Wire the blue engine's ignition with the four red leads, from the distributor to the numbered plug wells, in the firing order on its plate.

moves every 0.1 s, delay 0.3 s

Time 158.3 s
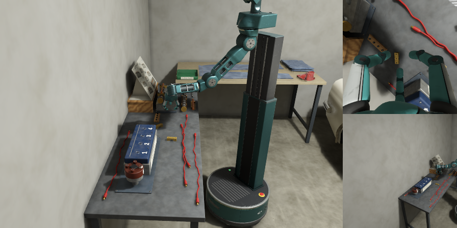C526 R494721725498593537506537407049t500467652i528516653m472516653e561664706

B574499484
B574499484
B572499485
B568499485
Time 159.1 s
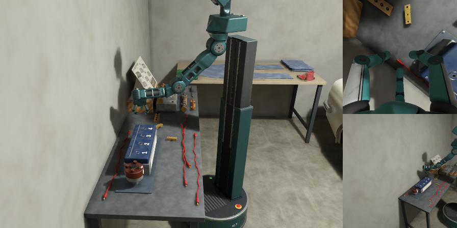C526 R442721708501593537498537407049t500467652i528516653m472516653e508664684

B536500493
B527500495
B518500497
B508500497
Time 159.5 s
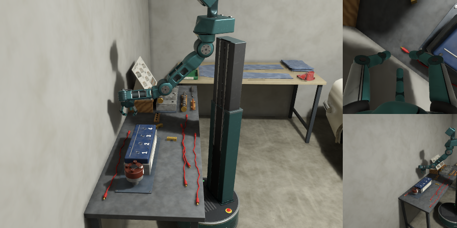C526 R423721704503593537495537407049t500467652i528516653m472516653e488664677

hold
hold
R502500501 B500500500
R500505500e500505500
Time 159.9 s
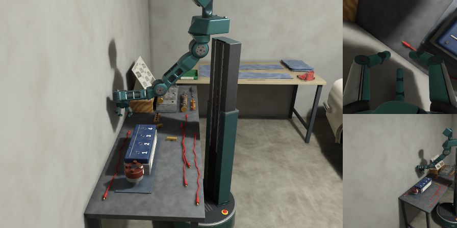C526 R417721702503593537495537407049t500467652i528516653m472516653e480664675

R498513499e500512500
R498520499e499519500
R500525500e499522500
R501527500e499521500
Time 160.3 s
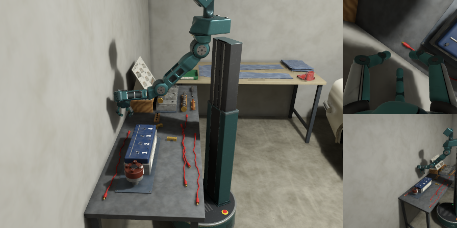C526 R418722703502593537495537407049t500467652i528516653m472516653e480664675

R501525500e499521500
R500522500e500521500
R499521500e500521500
R499521500e500521500
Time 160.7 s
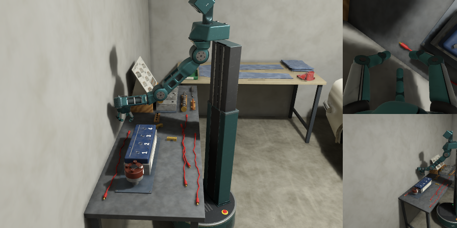C526 R418733703503593537495537407049t500467652i528516653m472516653e480672675

R500521500e500522500
R500520500e500522500
R501521500e500522500
R500521500e500521500
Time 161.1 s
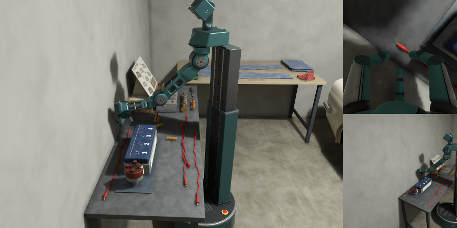C526 R418742703503593537495537407049t500467652i528516653m472516653e480681675

R500520500e500521500
R500518500e500521500
R500514500e501522500
R500508500e501515500
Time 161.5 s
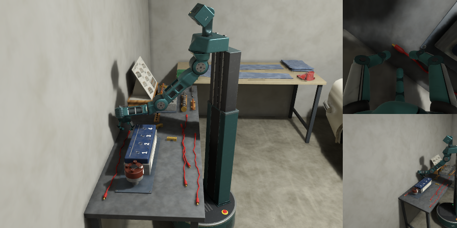C526 R418750703503593537495537407049t500467652i528516653m472516653e480690675

hold
hold
hold
hold
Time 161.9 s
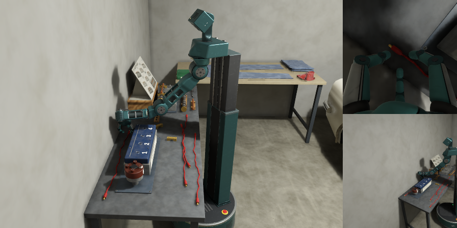C526 R418755703503593537495537407049t500467652i528516653m472516653e480698675

Rt500498500i497498500m503498500
Ri489493500m511493500
hold
hold
hold
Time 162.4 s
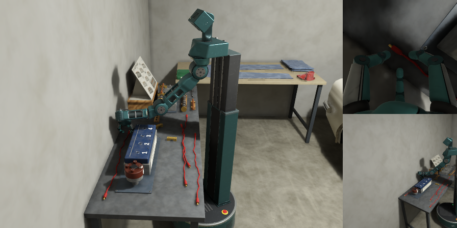C526 R418755703503593537495537407048t500466652i527516653m473516653e480698675

hold
hold
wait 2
R500509502501500500500
R500517504
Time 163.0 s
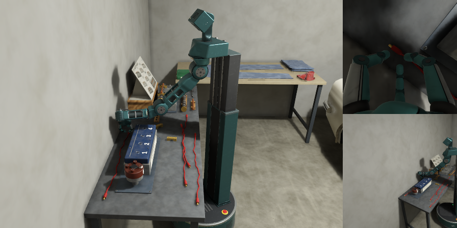C526 R418755703503593537495537407033t500465652i517510653m483510653e480698675

R500520504501500500500
R500517503
R500513503
R500509502
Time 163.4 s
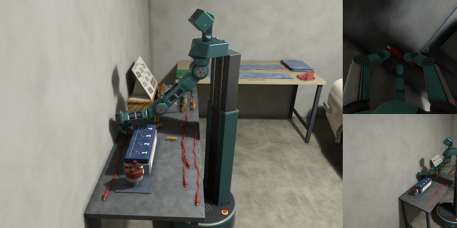C526 R418759704503592538495538408033t500465652i517510653m483510653e479697675

hold
hold
Ri502501501m498501501
Ri503502502m497502502
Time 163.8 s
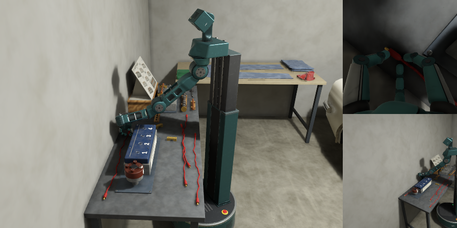C526 R418763704502592539494539408031t500465652i516509652m484509652e477694675

Ri492496502m507496502
Ri481489490m519489490
Ri482490490
Ri487492491m514492491
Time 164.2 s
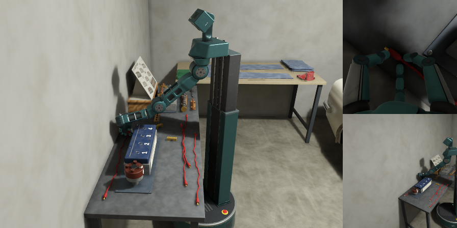C526 R418763704502592538494539408031t500465652i516509652m484509652e477694675

Ri487492493
Ri487492493m513492493
Ri487492493m514491493
hold
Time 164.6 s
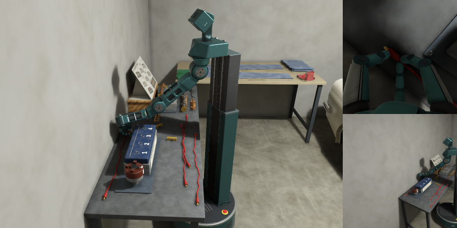C526 R418764704502592538495538408021t500465652i509505650m491505650e477694675

hold
hold
R501500501
R501495501e500494500
R500487501e499485500
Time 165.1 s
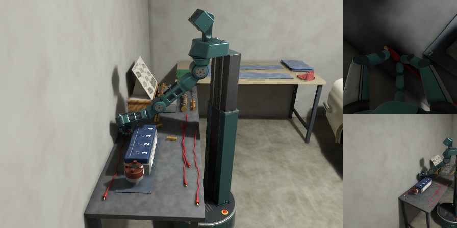C526 R418764704502592538495538408021t500465652i509505651m491505651e477694675

R499478500i486492492e500479500
R501473500e503482500
R501472500e503481500
R500475500e501478500
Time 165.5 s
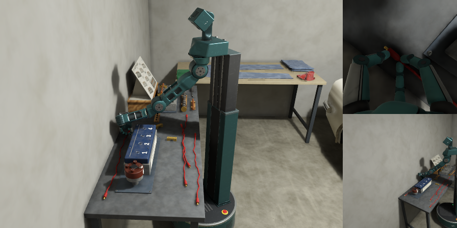C526 R418761705503592538495538408021t500465652i509505652m491505652e477692675

R500477500e500477500
R500477500e500477500
R500478500e499476500
R500478500e499477500
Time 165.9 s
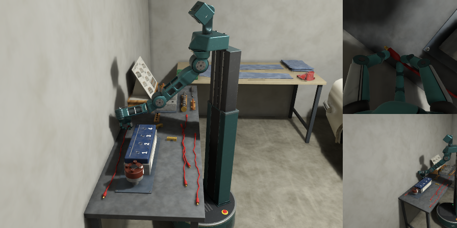C526 R418751705502592538495538408021t500465652i509505652m491505652e478684675

R500478499e500478500
R500479499e500479500
R500483500e498477500
R500489500e496477499
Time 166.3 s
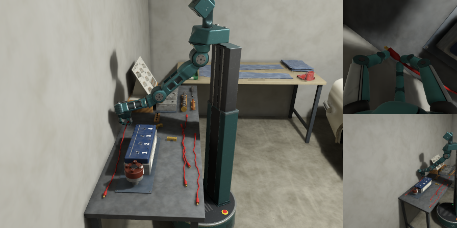C526 R418742705503592538495538408021t500465652i509505652m491505652e478674675

hold
hold
R500500500
hold
